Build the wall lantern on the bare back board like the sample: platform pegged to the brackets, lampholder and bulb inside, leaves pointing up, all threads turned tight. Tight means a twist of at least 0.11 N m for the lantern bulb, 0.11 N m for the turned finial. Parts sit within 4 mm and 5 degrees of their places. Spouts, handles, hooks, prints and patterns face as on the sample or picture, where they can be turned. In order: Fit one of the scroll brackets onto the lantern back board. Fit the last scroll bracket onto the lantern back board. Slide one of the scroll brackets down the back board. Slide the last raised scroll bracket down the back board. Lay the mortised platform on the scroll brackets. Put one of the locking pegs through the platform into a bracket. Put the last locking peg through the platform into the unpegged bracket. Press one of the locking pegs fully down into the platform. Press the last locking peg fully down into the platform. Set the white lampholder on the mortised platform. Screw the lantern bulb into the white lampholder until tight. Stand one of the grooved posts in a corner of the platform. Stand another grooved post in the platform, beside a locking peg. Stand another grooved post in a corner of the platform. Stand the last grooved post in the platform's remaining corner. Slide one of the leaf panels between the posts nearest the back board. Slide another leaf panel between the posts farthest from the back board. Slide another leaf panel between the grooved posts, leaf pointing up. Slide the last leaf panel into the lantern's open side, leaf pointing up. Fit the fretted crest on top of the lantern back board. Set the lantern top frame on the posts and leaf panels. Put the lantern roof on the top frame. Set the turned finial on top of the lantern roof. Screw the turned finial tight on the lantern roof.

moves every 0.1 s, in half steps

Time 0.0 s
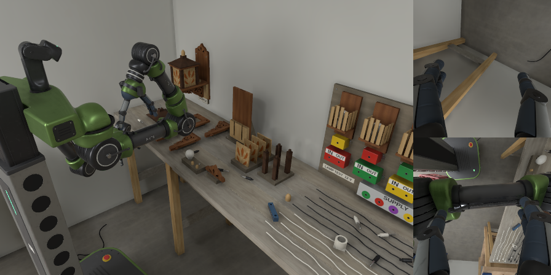C530 R437626502500600500565500576126t500425646i512574647m488574647e471649539 L371771665517588545439545435126t500575645i512426647m488426647e337727573

R499500498 L499498498
R506500498494504505500 L499498498500502500500
R517498496488510513500 L497500500502504499500
R536498493475518529500 L494502500503508500500
R553498489465526546500 L492504499506514500500
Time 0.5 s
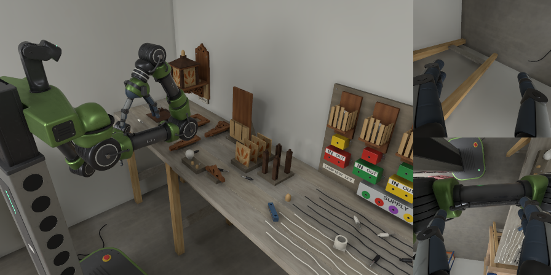C530 R440626502491599492569512572126t500425646i512574647m488574647e473653536 L370771665518587545437545437126t500575645i512426647m488426647e337727573

R569496483458532565500 L487504498507518502500
R581494478457538585500 L485504497507522502500
R587490476461540599500 L482504497507524502500
R590486476469542608500 L480506498508526503500
R594480478478544613500 L480506496507528505500
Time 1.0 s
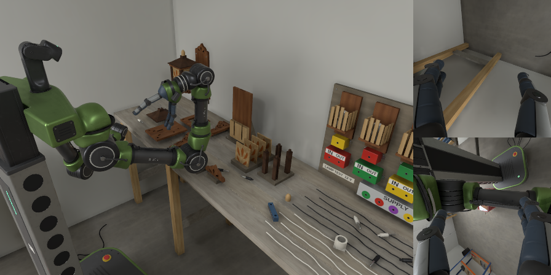C530 R454623498435572477559567545126t500425646i512574647m488574647e483676512 L367773665524586546428547449126t500575645i512426647m488426647e335729570

R597474481490546614500 L479506497507528505500
R603468485500548613500 L478506495508528506500
R612464489507552613500 L476506494508528506500
R624462491513556610500 L476506494507528508500
R637464491517560606500 L475506492507528508500
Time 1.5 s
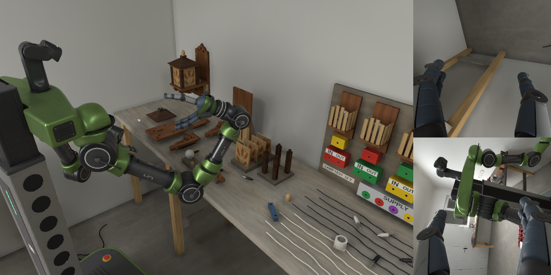C530 R474615496400506506508594534126t500425646i512574647m488574647e481695488 L364774664529585544418546466126t500575645i512426647m488426647e332730566

R652466493520566604500 L474506491505526509500
R665472493521570601500 L474506491506526510500
R679480491519574597500 L474504491506526510500
R688490489517578594500 L472506489506528510500
R694504487512580587500 L472506489505528512500
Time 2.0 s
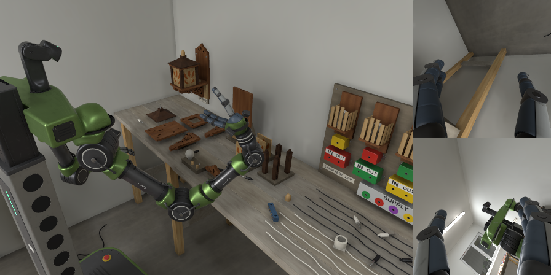C530 R508610495430444545470580552126t500425646i512574647m488574647e473706475 L359775662531585542410541483126t500575645i512426647m488426647e330731561

R696516483508580586500 L471504488505528512500
R693530480502578580500 L471504488503528513500
R690544479498578578500 L470504486505528515500
R685558476493576575500 L468504488505526515500
R679570473487574571500 L469506485505526515500
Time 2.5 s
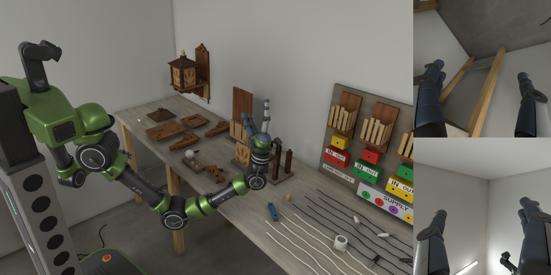C530 R543615492489424564464563569126t500425646i512574647m488574647e468711470 L354776660531587539406534500126t500575645i512426647m488426647e328732557

R673584468482572571500 L467506486503526516500
R664596465478570569500 L466504485503526516500
R655612462473568570500 L466502485504526517500
R642624460468566570500 L466502485503528519500
R628636456460564571500 L464502483503528519500
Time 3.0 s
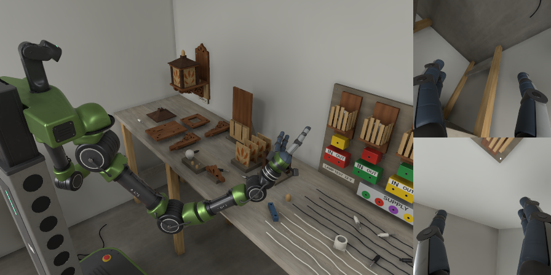C530 R580638485557447563471558576126t500425646i512574647m488574647e465714467 L347777657528589535404522519126t500575645i512426647m488426647e326733552

R614644455455560573500 L464502483501526520500
R596654449449556575500 L462502483501526520500
R578662446444552577500 L462502483501526520500
R557664443443546575500 L463502484501524520500
R537656445443538572500 L466500485500522518500
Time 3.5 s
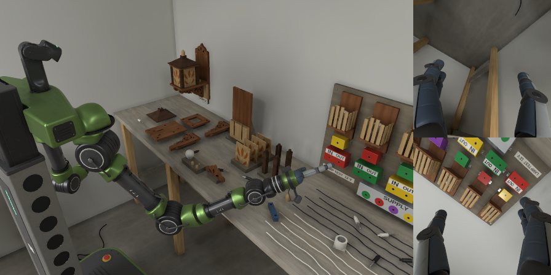C530 R597667476588497547466567567126t500425646i512574647m488574647e463715466 L341777654522592532407511534126t500575645i512426647m488426647e325733547

R517632452451530563500 L471500488500518516500
R503604461459522551500 L475500490500514513500
R498570473472514535500 L484500493501510510500
hold
hold
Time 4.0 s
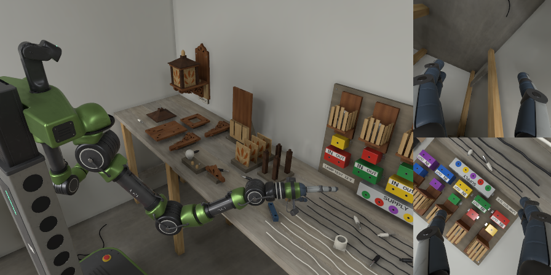C530 R600688468588536530453569555126t500425646i512574647m488574647e463715466 L337777652517594530410503543126t500575645i512426647m488426647e324733544

L497500500
hold
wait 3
R496494498 L497500500
hold
hold
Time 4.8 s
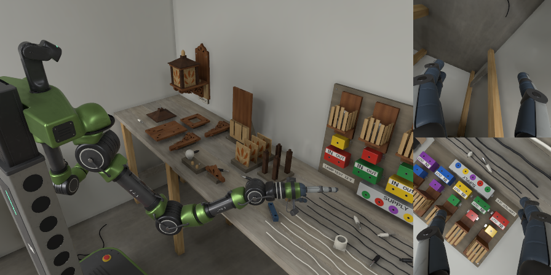C530 R599688468588538529452569554126t500425646i512574647m488574647e463715466 L336777652517594530410502543126t500575645i512426647m488426647e324733544

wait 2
R497494500 L497496500
R496488501e500490500 L497490500e500492500
R497478500e501480502 L497480500e500482500
R497466500e500468500 L499470498e500468500
R497456500e500456500 L499460498e500458500
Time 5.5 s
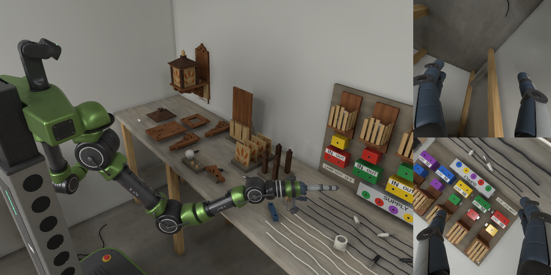C530 R599687468588538529452569554126t500425646i512574647m488574647e463713466 L336776652517594530410502543126t500575645i512426647m488426647e324731544

R497446500e501448502 L499448498e500448500
R497434500e503442500 L499438498e500444503
R497428500e506438500 L497430500e500442503
R497426500e506438500 L498430501e500442503
R497432500e503438500 L498434501e500442503
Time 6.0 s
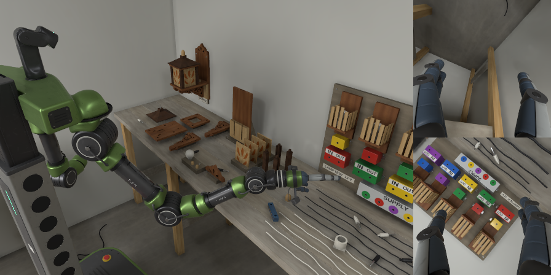C530 R599674468588538529453569554126t500425646i512574647m488574647e464702466 L336764652517594530410502543126t500575645i512426647m488426647e324721544

R497436500e503440500 L498438501e500440503
R497438500e500440500 L500440500e501440502
R497438500e500440500 L497440500e501440502
R497440500e500440500 L497442500e500440500
R497438500e500440500 L497440500e500440500
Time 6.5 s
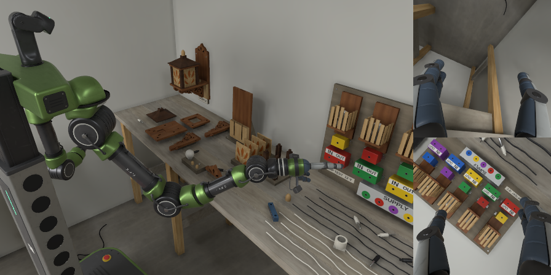C530 R599664468588538529453569554126t500425646i512574647m488574647e464691466 L336753652517594530410502543126t500575645i512426647m488426647e324710544

R497440500e500440500 L499442498e500440500
R497436500e501440502 L499440498e501440502
R497438500e500440500 L499442498e501440502
R497436500e503440500 L497440500e501440502
R497438500e500440500 L497440500e501440502
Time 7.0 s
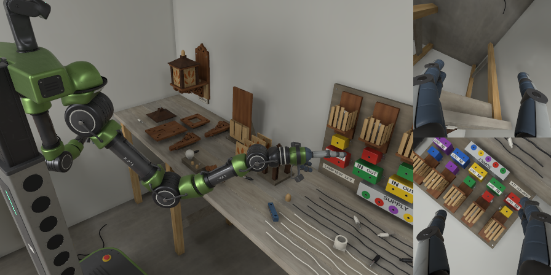C530 R599653468588538529453569554126t500425646i512574647m488574647e464679466 L336742652517594530410502543126t500575645i512426647m488426647e324698544

R496438498e500440500 L497440500e500440503
R496440498e500440500 L498442501e501440502
R496438498e500440500 L498440501e501440502
R497438500e501440502 L498440501e501440502
R497438500e503440500 L497440500e501440502
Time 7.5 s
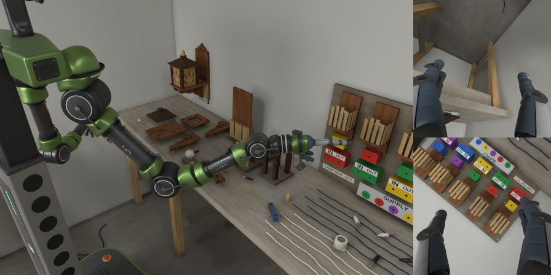C530 R599641468588538529453569554126t500425646i512574647m488574647e464668466 L336730652517594530410502543126t500575645i512426647m488426647e324687544

R497438500e501440502 L497442500e500440500
R497438500e501440502 L497440500e500440500
R497438500e501440502 L499440498e500440500
R497438500e501440502 L499440498e501440502
R497438500e500440500 L499442498e501440502
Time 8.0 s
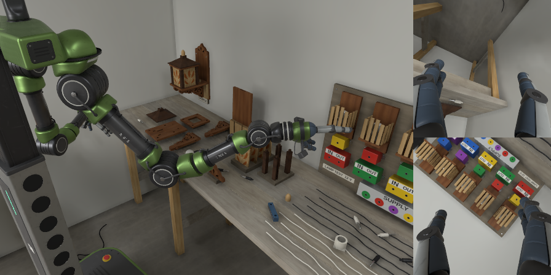C530 R600629468588538529453569554126t500425646i512574647m488574647e464656466 L336718652517594530410502543126t500575645i512426647m488426647e324675544

R497438500e500440500 L497440500e501440502
R496440498e500440500 L497444500e501440502
R496448498e497442500 L497450500e500440500
R496458498e497450500 L497460500e500448500
R497470500e498464501 L497472500e500462500
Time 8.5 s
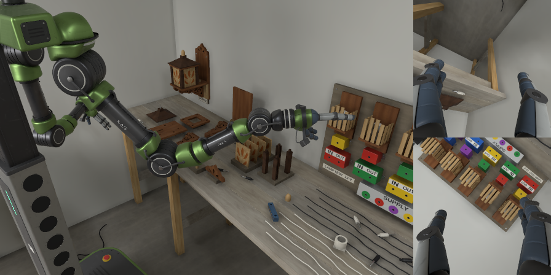C530 R600619468588538529452569554126t500425646i512574647m488574647e463645466 L336707652517594530410502543126t500575645i512426647m488426647e324664544

hold
hold
hold
hold
hold
R494494500
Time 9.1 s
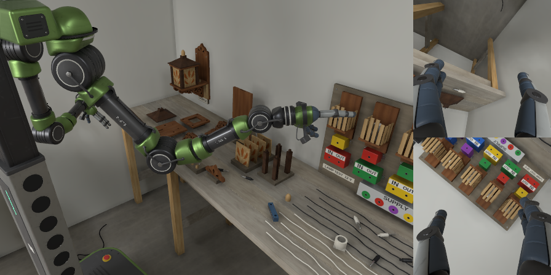C530 R600617468588538529452569554126t500425646i512574647m488574647e463643466 L336706652517594530410502543126t500575645i512426647m488426647e324661544

B504496498
B511488494
B519478489
L507498499500500500500 B526470485
B533463481
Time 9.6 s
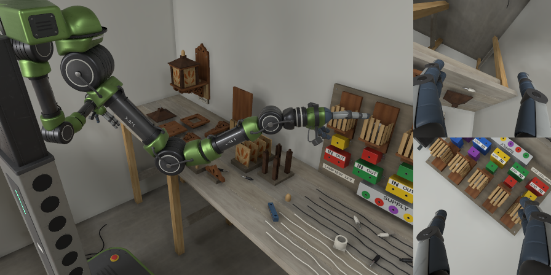C530 R610616460589537526455570556126t500425646i512574647m488574647e472643464 L354706653518594530411503546126t500575645i512426647m488426647e336661545

B538456478
B542451476
B544449474
B545448473
B545447473
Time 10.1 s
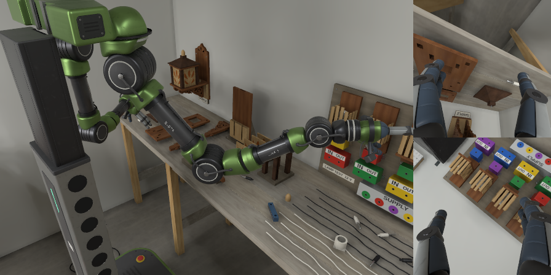C530 R638617439591538519459569559126t500425646i512574647m488574647e502643453 L398706652521594528415503553126t500575645i512426647m488426647e373661546

B544449474
B541453476
B536458479
R493492501500500500500 B531464482
R490492501 B525472485
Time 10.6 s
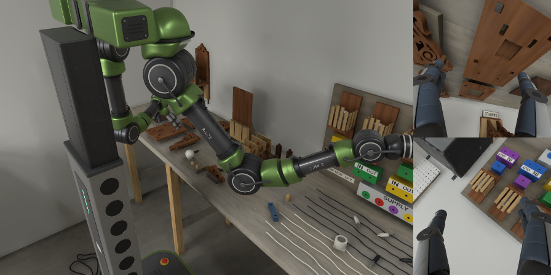C530 R665617413592538511464569563126t500425646i512574647m488574647e529643440 L444706646523594526420502560126t500575645i512426647m488426647e408661543

B518480489
B509489494
hold
hold
hold
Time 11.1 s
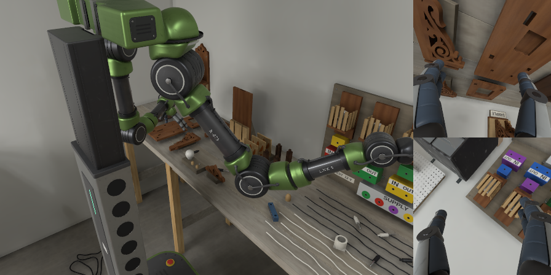C530 R668616408592538509465569563126t500425646i512574647m488574647e535643436 L451706645523594526421503561126t500575645i512426647m488426647e416661542

hold
hold
hold
hold
hold
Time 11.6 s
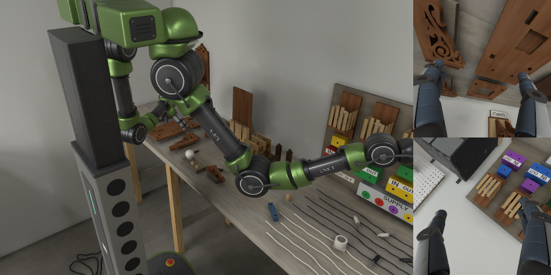C530 R669617408592538509465569563126t500425646i512574647m488574647e535643436 L452706645523594526421503562126t500575645i512426647m488426647e416661542

hold
hold
hold
hold
hold
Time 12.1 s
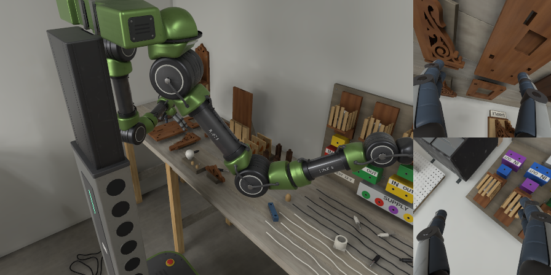C530 R669617408592538509465569563126t500425646i512574647m488574647e535643436 L451706645523594526421503561126t500575645i512426647m488426647e416661542

hold
R482514513501498504500t500508500i500492500m500492500 L512508495500506500500t500491500i500509500m500509500
R467534529503498510500t500512500i500488500m500488500 L528516487498512501500t500493502i500503501m500503501
R444564551506494519500t500511500i500489500m500489500 L554522474500520503500t500485504i500511503m500511503
R429586568508492528500t500511499i500490499m500490499 L574520460498526504500t500497499i500504499m500504499
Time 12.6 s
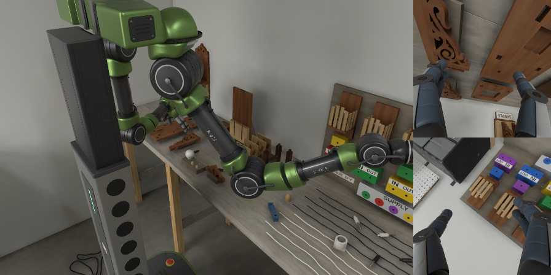C530 R664623413589543511460566564108t500437646i512562647m488562647e532645438 L457708643524594524425502566114t500565648i512433648m488433648e416661542

R417602582510490536500t500511500i500489500m500489500 L586518450500530506500i500502499m500502499
R409610588511490541500t500511500i500489500m500489500 L587516444498532504500i500500498m500500498
R405614589512490542500t500512500i500488500m500488500 L573516450498528504500t500497500i500503500m500503500
R405616589512490542500t500511500i500489500m500489500 L554516459498522501500t500482502i500515502m500515502
R405616589511488541500t500511500i500489500m500489500 L533512474498514501500t500495501i500503501m500503501
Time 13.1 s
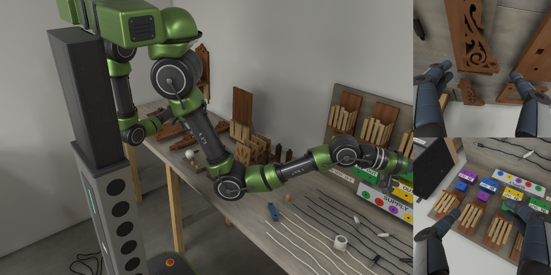C530 R647645430575563521441548565075t500453646i512546647m488546647e519653444 L471711633525595519438500579097t500557647i512442648m488442648e416661541

R408616589511488541500i500494500m500494500 Lt500504499i500497499m500497499
R409614588511488541500t500502500i500498500m500498500
R414608584511490538500t500507499i500494499m500494499
R426590571510492531500t500518497i500486498m500486498
R442572555507494523500t500505500i500496500m500496500
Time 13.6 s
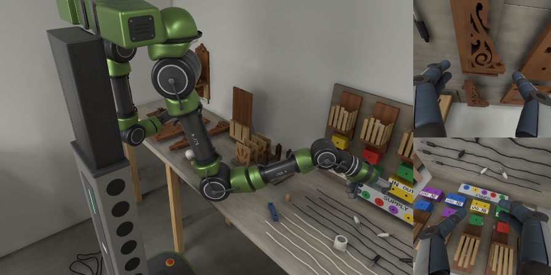C530 R631666446556577530428528563049t500468644i512534646m488534646e507658449 L473712632525595518440500580111t500564646i512436647m488436647e416661540

R462544535505496515500t500496501i500503501m500503501
R479522518t500490501
Ri500504500m500504500
hold
hold
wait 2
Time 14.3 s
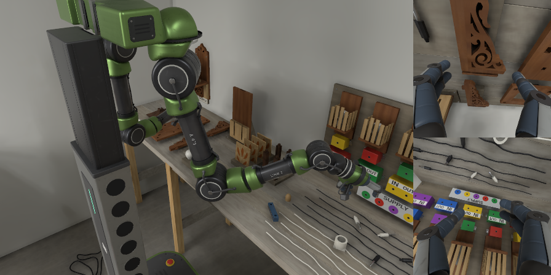C530 R627670449552580532426523563062t500459645i512539646m488539646e504659450 L473712632525595518440500580111t500565646i512436647m488436647e416661540

L496518498t500496500i500504500m500504500
L496536498502500499500t500495500i500505500m500505500
L496550498i500505500m500505500
L497550500t500496500i500505500m500505500
L497536500t500496500i500505500m500505500
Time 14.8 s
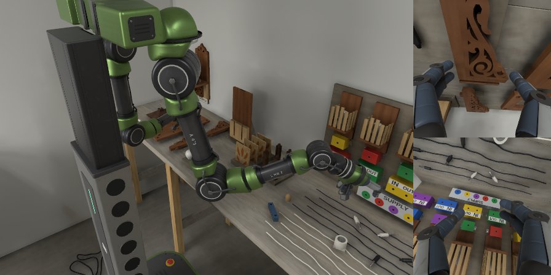C530 R627670449552580532426523563063t500459645i512539646m488539646e504659450 L472719632525595519440500580099t500559646i512442646m488442646e415661540

Lt500496500i500505500m500505500
Lt500495500i500505500m500505500
Lt500495500i500505500m500505500
Lt500495500i500505500m500505500
Lt500499500i500506500m500506500
Lt500494500
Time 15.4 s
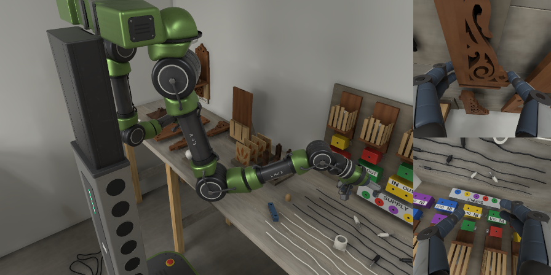C530 R627670449552580532426524563063t500459645i512539646m488539646e504659450 L472720632525595519440500580088t500554645i512448646m488448646e415661540

Lt500480499i500515500m500515500
Lt500466496i500524499m500523499
Lt500464495i500527498m500527498
L497496500t500463494i500530497m500530497
L497478500m500531497
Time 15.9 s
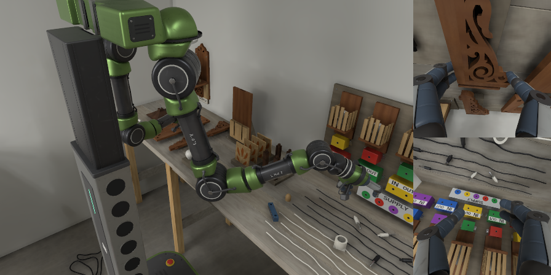C530 R627670449552580532426524563063t500459645i512539646m488539646e504659450 L472720632525595519440500580084t500551645i512449646m488449646e415661540

L499458498
L500436500499500498500
L504426499493500495500
L523422493480500486500
L546424487465500475500
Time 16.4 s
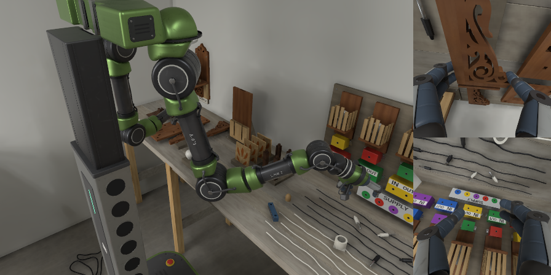C530 R627670449552580532426524563063t500459645i512539646m488539646e504659450 L474709632529595514440506580084t500551645i512449646m488449646e416661541

L579430475451500461500
L605434466440500454500
L624438460432500448500
L634438457429502448500
L638438458428502446500
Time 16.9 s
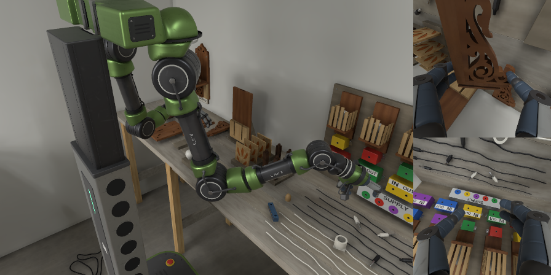C530 R627670449552580532426524563063t500459645i512539646m488539646e504659450 L496697624556580479449554567084t500551645i512449646m488449646e424660553

L639436460426502445500
L638434464425500446500
L636434468425500446500
L631436475426500445500
L625442480428500446500
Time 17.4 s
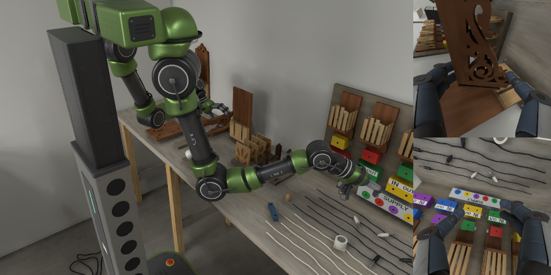C530 R627670449552580532426524563063t500459645i512539646m488539646e504659450 L523684617577538449476592532084t500551645i512449646m488449646e434656568

L607458487434500451500
L584480494444500456500
L556506497460498469500
L531526500475498480500
L513528500487498490500
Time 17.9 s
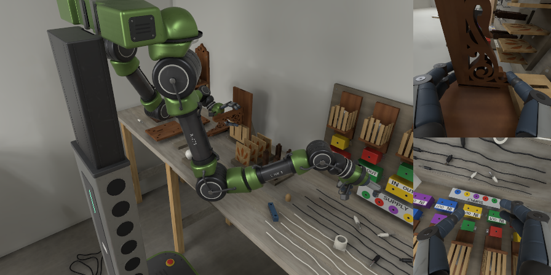C530 R627670449552580532426524563063t500459645i512539646m488539646e504659450 L537681616581502442499600502084t500551645i512449646m488449646e441650577

hold
hold
hold
hold
hold
L500508500
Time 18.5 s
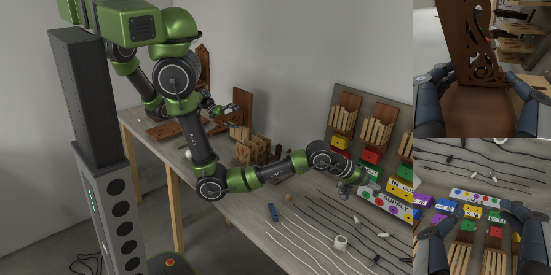C530 R627670449552580532426524563063t500459645i512539646m488539646e504659450 L537683616582500442500600500084t500551645i512449646m488449646e442649578

L504516502497500500500
L504522502
L503524503
L501526502
L498526501
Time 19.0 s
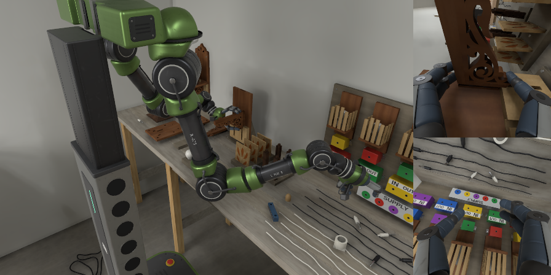C530 R627670449552580532426524563063t500459645i512539646m488539646e504659450 L538688616582499442500600499084t500551645i512449646m488449646e444648580

L497528500
L497530500501500502500
L499534498
L500536500t500467495i500533497m500534497
L500530500t500469495i500536496m500537496
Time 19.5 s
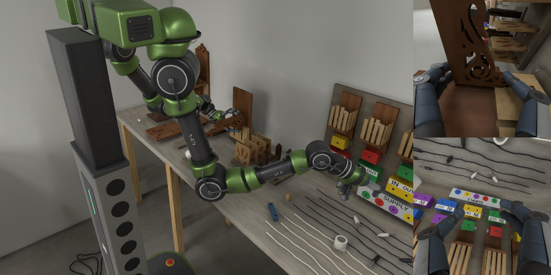C530 R627670449552579532426524563063t500459645i512539646m488539646e504659450 L538691616582498442502600500084t500545645i512444646m488443646e445646582

Lt500469494i500535497m500536497
hold
hold
hold
hold
L497500500t500479497i500529500m500529500
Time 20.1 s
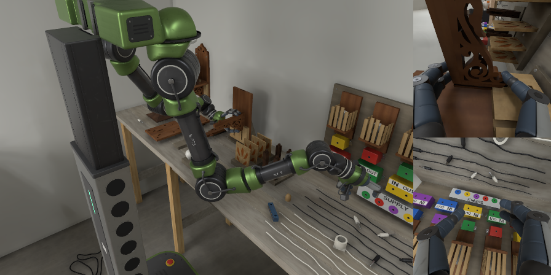C530 R627670449552579532426524563063t500459645i512539646m488539646e504659450 L538692616581499442502600500084t500542644i512441645m488441645e445646583

L496488501t500493499i500510501m500510501
L497484500t500501500i500499500m500499500
Lt500501500i500497500m500497500
Lt500502500i500496500m500496500
L496490498t500502500i500495500m500495500
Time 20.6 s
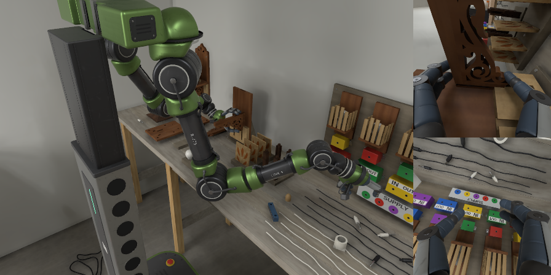C530 R627670449552580531426524563063t500459645i512539646m488539646e504659450 L538691616582500442500600499093t500549644i512439645m488438645e444648581

Lt500517500i500491500m500491500
Lt500518501i500495501m500495501
Li500500501m500500501
Lt500504500i500506501m500506501
L496500501t500500501i500504500m500504500
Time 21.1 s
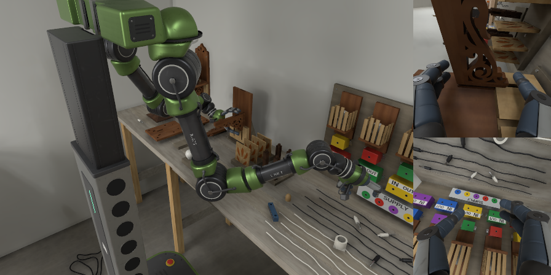C530 R627670449552580532426524563063t500459645i512539646m488539646e504659450 L538690616582500442500600499114t500566645i512435646m488434646e444647581

L482500513t500498500i500502500m500502500
L462498530501500502500
L438494548508500512500
L419490562518500524500
L407492582531502539500
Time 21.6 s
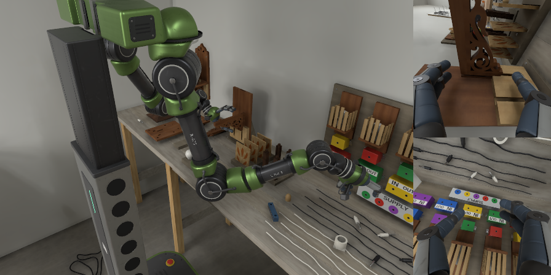C530 R627670449552580532426524563063t500459645i512539646m488539646e504659450 L531690622582505442495600502110t500564645i512437646m488437646e442647583

L407500601543502553500
L420512616552502561500
L439524623559502563500
L462534622563502562500
L481542616568502558500
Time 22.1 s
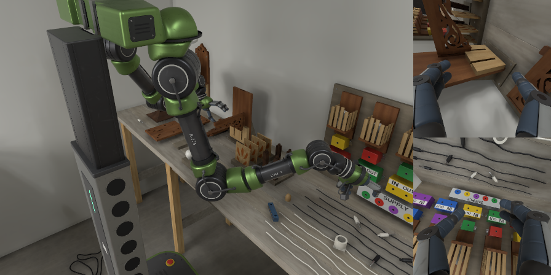C530 R627670449552580532426524563063t500459645i512539646m488539646e504659450 L516695645568556453458583537110t500564645i512437646m488437646e442644589

L496548603571504555500
L507550589574506553500
L514550575575508551500
L521550561576508548500
L523546549576510543500
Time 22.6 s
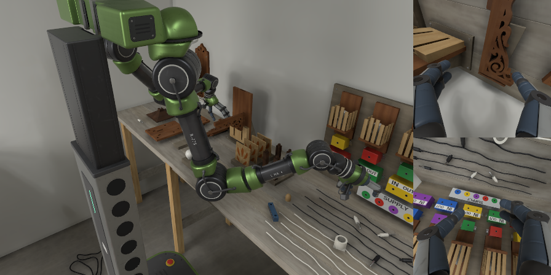C530 R627670449552580532426524563063t500459645i512539646m488539646e504659450 L517706662542590486438539568110t500564645i512437646m488437646e451639590

L523544536572512538500
L521534524563512530500
L517526514549512524500
L511514507531508515500
hold
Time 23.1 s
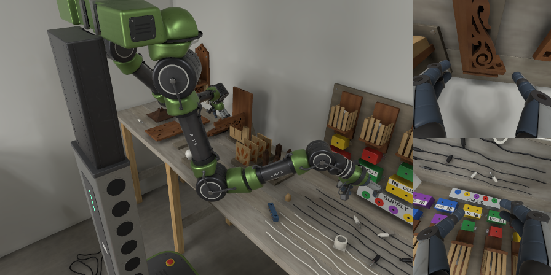C530 R627670449552580532426524563063t500459645i512539646m488539646e504659450 L520712668525595516440502580110t500564645i512437646m488437646e457640584

hold
L500500500
hold
hold
L497518500502500499500t500495500i500505500m500505500
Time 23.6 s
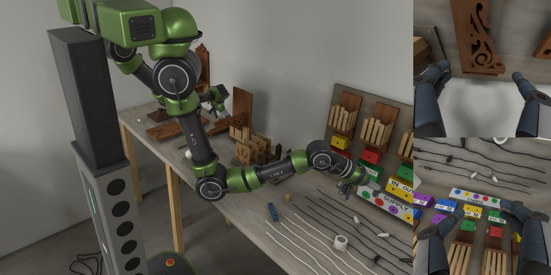C530 R627670449552580532426524563063t500459645i512539646m488539646e504659450 L520712668525595518440500580110t500564645i512437646m488437646e457640583

L497536500t500494500i500506500m500506500
L496550498i500506500m500506500
L497548500t500495500i500506500m500506500
L496536498t500494500i500506500m500506500
Lt500494500i500506500m500506500
